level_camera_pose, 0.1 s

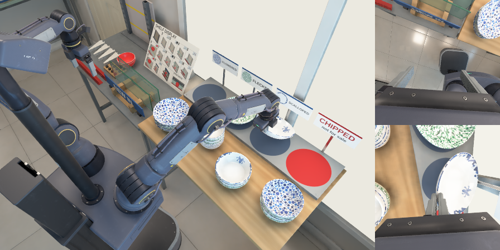R 302 932 718, 16 98 15, 73 -22 64, 4. L -490 701 906, 0 100 0, 83 0 -56, 110. Base. Camera 1084, -4 78 63, 100 5 0
R575733430516598515573478564004 L377675476500600500583500444110 B500500500

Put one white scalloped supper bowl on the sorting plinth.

R575742428523595521571468563000
